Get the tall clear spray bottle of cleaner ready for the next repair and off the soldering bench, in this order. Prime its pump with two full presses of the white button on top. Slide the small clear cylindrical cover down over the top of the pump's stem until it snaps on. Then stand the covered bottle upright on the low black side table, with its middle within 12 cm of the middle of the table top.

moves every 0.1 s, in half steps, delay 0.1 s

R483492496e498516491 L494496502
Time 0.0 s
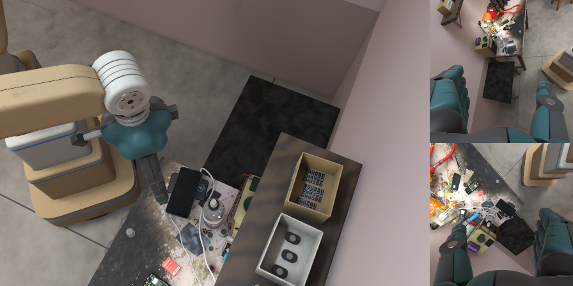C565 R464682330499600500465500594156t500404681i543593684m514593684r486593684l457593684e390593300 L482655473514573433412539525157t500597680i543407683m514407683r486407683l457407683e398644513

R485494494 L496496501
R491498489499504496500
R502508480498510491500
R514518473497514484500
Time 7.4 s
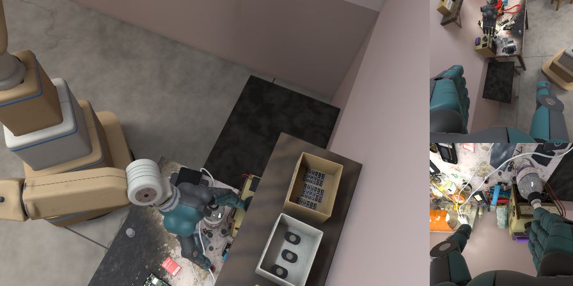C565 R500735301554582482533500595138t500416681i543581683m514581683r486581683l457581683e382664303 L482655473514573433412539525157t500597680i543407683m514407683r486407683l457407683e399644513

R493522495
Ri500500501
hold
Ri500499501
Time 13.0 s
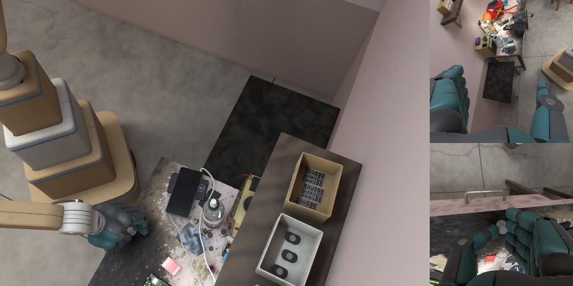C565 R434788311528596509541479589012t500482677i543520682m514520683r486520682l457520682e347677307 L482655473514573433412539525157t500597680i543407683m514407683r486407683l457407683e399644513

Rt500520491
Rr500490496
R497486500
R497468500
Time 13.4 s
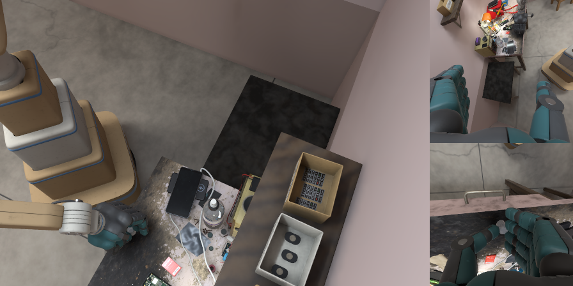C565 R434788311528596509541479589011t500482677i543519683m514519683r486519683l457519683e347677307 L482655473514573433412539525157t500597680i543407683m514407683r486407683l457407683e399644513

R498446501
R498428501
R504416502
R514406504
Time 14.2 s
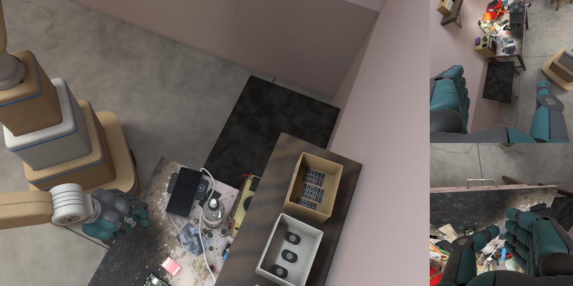C565 R439761312529595508541479589011t500482677i543519683m514519683r486519683l457519683e352651292 L482655473514573433412539525157t500597680i543407683m514407683r486407683l457407683e399644513

R566420513498500491500
R567418511497502490500
R567420514495502491500
R567424514495502491500
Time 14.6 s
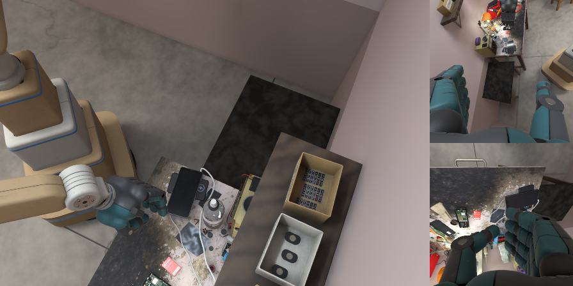C565 R456742315536593505541479589011t500482677i543519683m514519683r486519683l457519683e364638289 L482655473514573434412539525157t500597680i543407683m514407683r486407683l457407683e399644513

R570434514498500491500
R575448515499500493500
R578466512
R580482514
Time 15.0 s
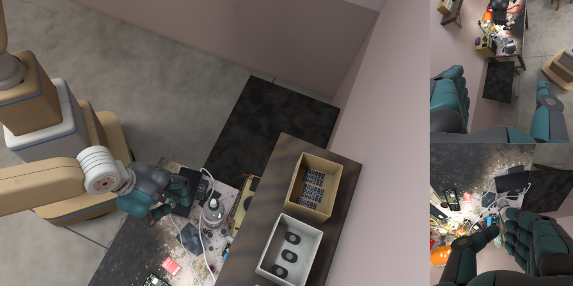C565 R473728318540592503541479589011t500482677i543519683m514519683r486519683l457519683e373635290 L482655473514573434412539525157t500597680i543407683m514407683r486407683l457407683e399644513

R578492515t500519492r500489496
R574496516497502497500
R561504514497502497500
R543514511
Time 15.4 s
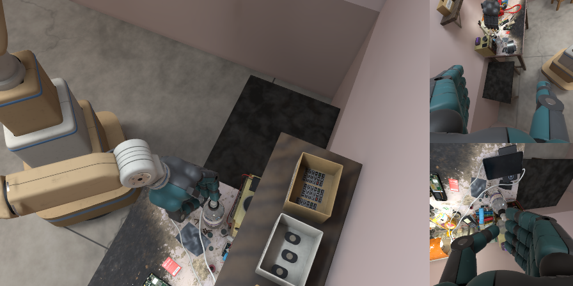C565 R491727320540591503541479589011t500482677i543519683m514519683r486519683l457519683e383654299 L482655473514574434412539525157t500597680i543407683m514407683r486407683l457407683e399644513

R524522506
R506528500
R496522498
R494508500
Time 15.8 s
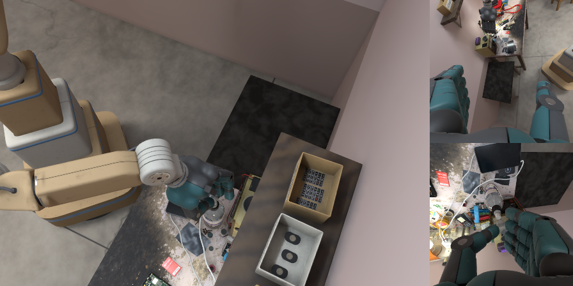C565 R498732322540591503541479589011t500482678i543519683m514519683r486519683l457519683e388663305 L482655473514573434412539525157t500597680i543407683m514407683r486407683l457407683e398645513

hold
hold
R497502500
R499508498
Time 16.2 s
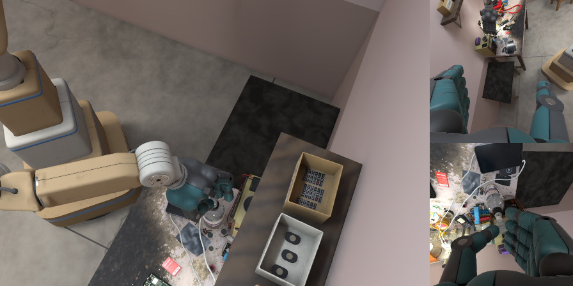C565 R498734322541591502541479589011t500482678i543519683m514519683r486519683l457519683e388664306 L482655473514573433412539525157t500597680i543407683m514407683r486407683l457407683e398644513

R497508500
R497506500
R494508500
R496510501
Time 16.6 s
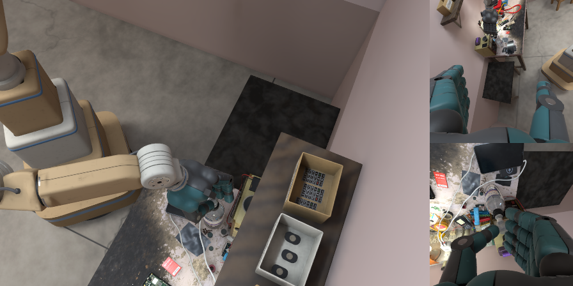C565 R498737322541591502541479589011t500482678i543519683m514519683r486519683l457519683e388666307 L482655473514573434412539525157t500597680i543407683m514407683r486407683l457407683e398644513

R494510502
R493510504
R490508503
R491506502m500488495r500489495
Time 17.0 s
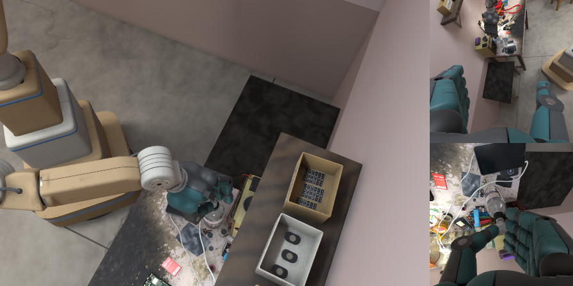C565 R497740322541591502541479589012t500481678i543519683m514519683r486519683l457519683e388668308 L482655473514573433412539525157t500597680i543407683m514407683r486407683l457407683e398644513

R494504502
R494504502497500497500
R494504502496500493500
R491504502494500490500
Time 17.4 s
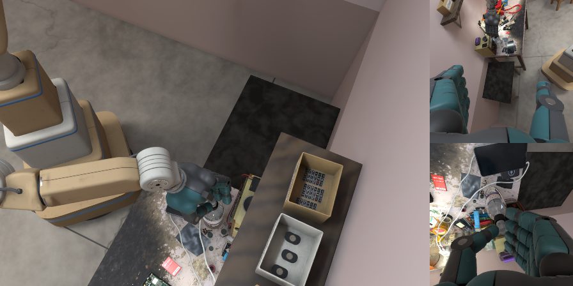C565 R497742322542591502541479589012t500481678i543519683m514519683r486519683l457519683e387670309 L482655473514573433412539525157t500597680i543407683m514407683r486407683l457407683e398644513

R491504502491500486500
R493504501492500488500
R500504497502500506500
R509502492512500524500
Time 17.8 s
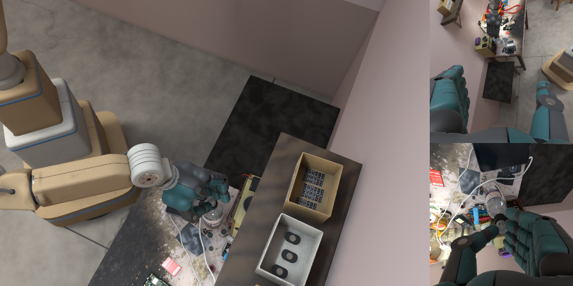C565 R496742323550587498539480590012t500481678i543519683m514519683r486519683l457519683e382671308 L481655473514573433412539525157t500597680i543407683m514407683r486407683l457407683e399644513

R514502488517500533500
R511502491519500531500
R503504497511500519500
R497508500
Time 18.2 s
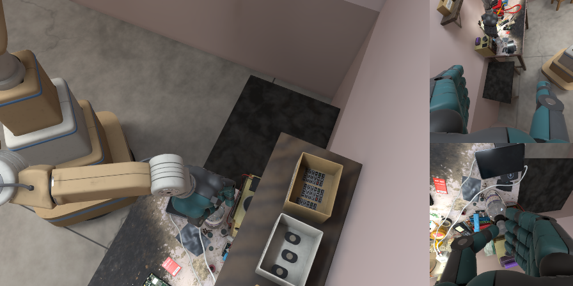C565 R499743321532594508543478588012t500481678i543519683m514519683r486519683l457519683e395669313 L482655473514573434412539525157t500597680i543407683m514407683r486407683l457407683e399644513

R492514499500502503500
R493518498
hold
R497518500t500522489m500490496r500490496
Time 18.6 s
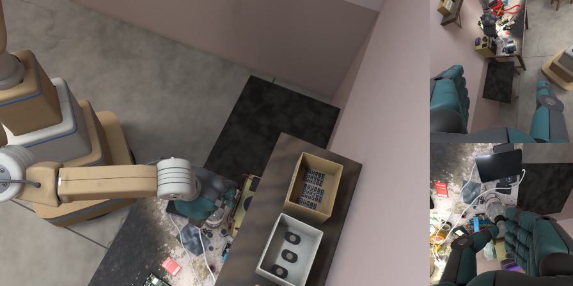C565 R499743321529595510544477587012t500481678i543519683m514519683r486519683l457519683e397669314 L481655473514573433412539525157t500597680i543407683m514407683r486407683l457407683e399644513

R494518500498500501500
hold
hold
R493510498
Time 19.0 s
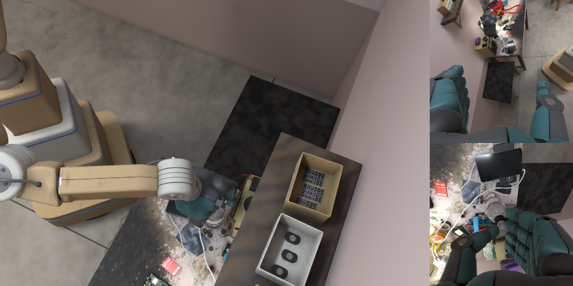C565 R499743321529595510543477587012t500482677i543520683m514520683r486520683l457520683e397669314 L482655473514573433412539525157t500597680i543407683m514407683r486407683l457407683e399644513

R494502500
R494496500
R494492500
R494488500
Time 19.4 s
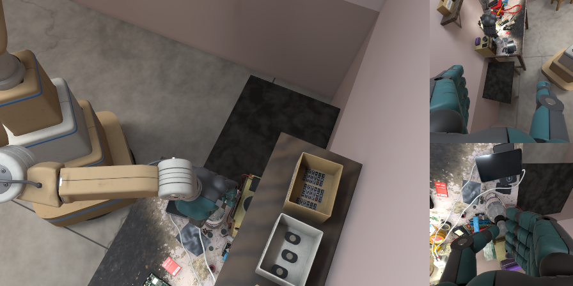C565 R499743321528595510544478587012t500482677i543520683m514520683r486520683l457520683e397669314 L482655473514573434411539525157t500597680i543407683m514407683r486407683l457407683e399644513

R494486502
hold
hold
hold
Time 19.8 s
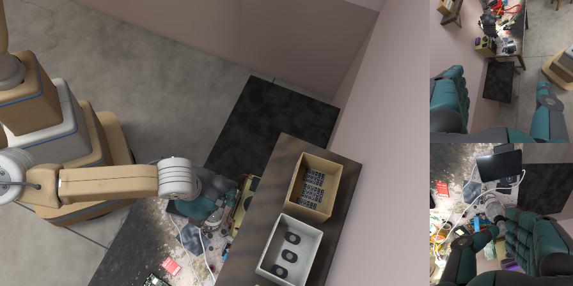C565 R499742321528595510544478587012t500482677i543520683m514520683r486520683l457520683e396668313 L482655473514573434411539525157t500597680i543407683m514407683r486407683l457407683e398645513

R497492500
hold
hold
hold
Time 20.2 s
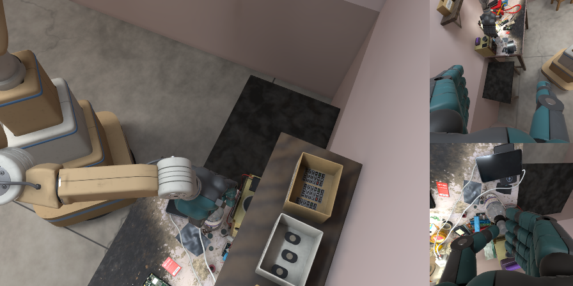C565 R499742321528595510544478587012t500482677i543520683m514520683r486520683l457520683e396668313 L482655473514573433411539525157t500597680i543407683m514407683r486407683l457407683e398644513

hold
hold
hold
hold
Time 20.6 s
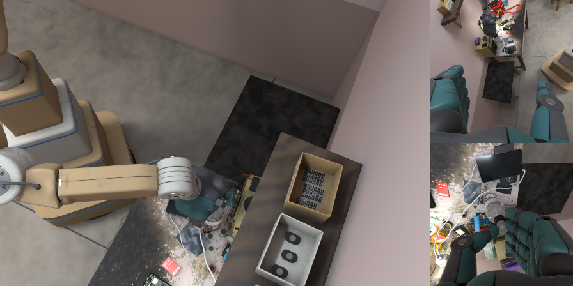C565 R499742321528595510544478587012t500482677i543520683m514520683r486520683l457520683e396668313 L482655473514573433412539525157t500597680i543407683m514407683r486407683l457407683e398644513

hold
hold
R496498501
R496502501
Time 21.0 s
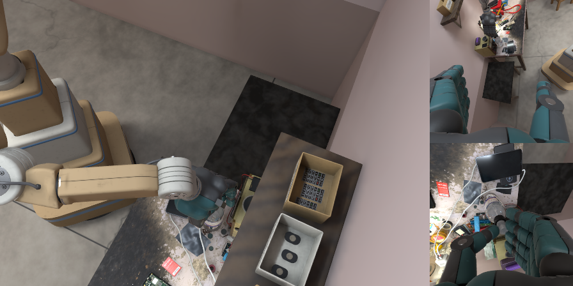C565 R499742321528595510544478587012t500482677i543520683m514520683r486520683l457520683e396668313 L482655473514573433412539525157t500597680i543407683m514407683r486407683l457407683e398644513

R496502501
R496500501
hold
R497502500
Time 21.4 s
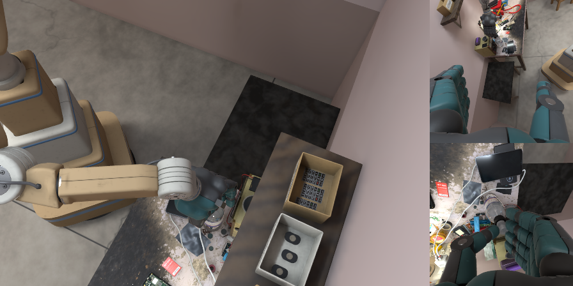C565 R499742321528595510544478587012t500482677i543520683m514520683r486520683l457520683e397668314 L482655473514573433412539525157t500597680i543407683m514407683r486407683l457407683e398644513

hold
hold
Rt500516493i500492497m500492497r500492497l500492497
Rt500506498i500497499m500497499r500497499l500497499
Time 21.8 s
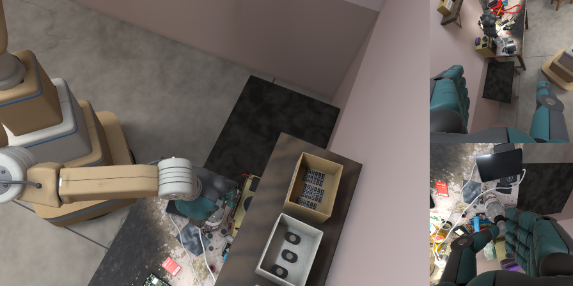C565 R499742321528595510544478587012t500482677i543520683m514520683r486520683l457520683e397668314 L482655473514573433412539525157t500597680i543407683m514407683r486407683l457407683e399644513

Rt500499500i500501500m500501500r500501500l500501500
Rt500499500i500501500m500501500r500501500l500501500
Rt500498500i500502500m500502500r500502500l500502500
Rt500498500i500502500m500502500r500502500l500502500
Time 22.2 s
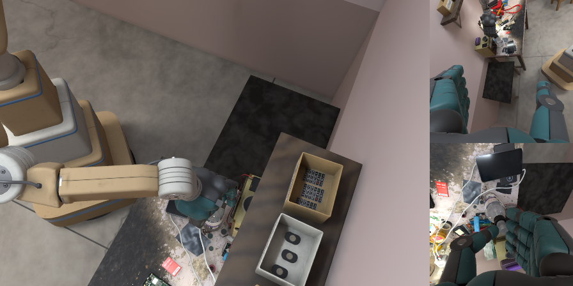C565 R499743321528595510544478587015t500480678i543522683m514522683r486522683l457522683e397668314 L482655473514573433412539525157t500597680i543407683m514407683r486407683l457407683e399644513

Rt500493501i500505500m500506500r500506500l500505500
Rt500483502i500511500m500513500r500513500l500511500
Rt500474502i500516500m500518500r500518500l500516500
Rt500471501i500518500m500519500r500519500l500518500
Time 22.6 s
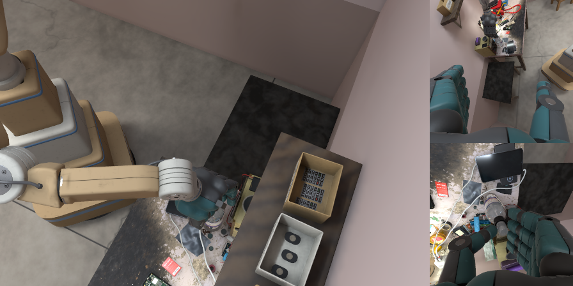C565 R499743321528595510544478587026t500475678i543527683m514527683r486527683l457527683e397669314 L482655473514573433412539525157t500597680i543407683m514407683r486407683l457407683e399644513

Rt500476501i500519500m500519500r500519500l500519500
Rt500479501i500519500m500519500r500519500l500519500
R496494501t500484500i500516500m500516500r500516500l500516500
Rt500489500i500510500m500510500r500510500l500510500
